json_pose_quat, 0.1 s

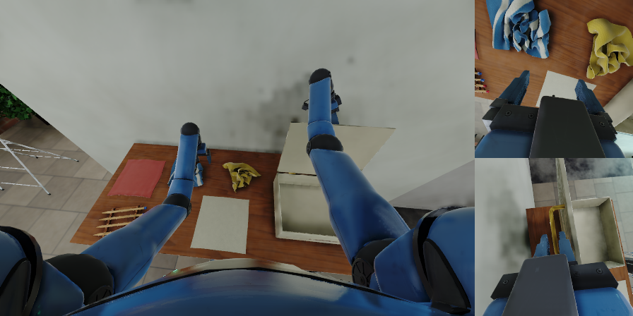R 670 -482 452, -21 -56 -80, -98 13 17, 22. L 613 179 246, 0 0 -100, 0 -100 0, 94. Base. Camera 104 -3 947, 60 -2 -80, -4 -100 0
{"right": {"position": [0.670, -0.482, 0.452], "rotation": [0.284, 0.645, -0.695, 0.141], "gripper": 0.022}, "left": {"position": [0.613, 0.179, 0.246], "rotation": [0.000, -1.000, 0.000, 0.000], "gripper": 0.094}, "base": [0.000, 0.000, 0.000]}

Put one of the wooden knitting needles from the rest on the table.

{"right": {"position": [0.671, -0.479, 0.457], "rotation": [0.282, 0.642, -0.697, 0.150]}, "left": {"position": [0.612, 0.179, 0.246]}}
